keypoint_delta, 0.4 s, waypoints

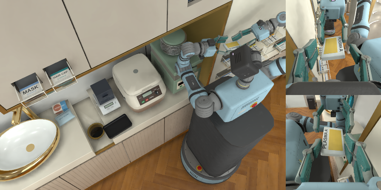R 428 1063 902, -87 43 -23, -28 -4 96, 54. L 369 1060 884, 93 26 27, 27 4 -96, 75. Camera 2390, -6 87 49, 100 7 0

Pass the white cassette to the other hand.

R499500500497499509503500490 L453487487499500499500500499
